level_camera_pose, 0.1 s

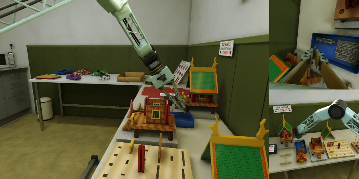R 272 327 961, 57 82 -9, -81 58 12, 8. Camera 427, 0 23 97, 100 0 0
R568582490557582491419558512008

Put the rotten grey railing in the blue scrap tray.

R568584490557582491419558512000
